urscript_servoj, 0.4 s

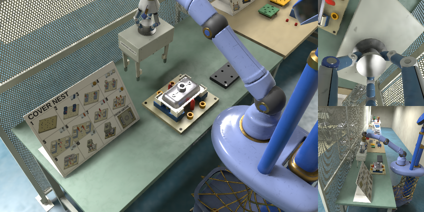R joints -3 50 -5 31 4 91 -1, 691 21 307, 15 1 -99, 99 3 15, 40, tips 0 -29 146, 25 14 146, -23 12 146. Torso joints 573. Base. Camera -176 843 1146, 45 -47 -76, -72 -70 0
servoj([-0.0530, 0.8653, -0.0786, 0.5325, 0.0691, 1.5948, -0.0155])
rq_move(184)
set_thumb([0.000, -0.029, 0.146])
set_index([0.025, 0.014, 0.146])
set_middle([-0.023, 0.012, 0.146])
set_torso([0.573])
set_base([0.000, 0.000, 0.0000])

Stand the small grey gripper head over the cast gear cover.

servoj([-0.0424, 0.7964, -0.0565, 0.5357, 0.0662, 1.6787, -0.1299])
rq_move(212)
set_thumb([0.000, -0.021, 0.143])
set_index([0.015, 0.009, 0.142])
set_middle([-0.014, 0.008, 0.142])
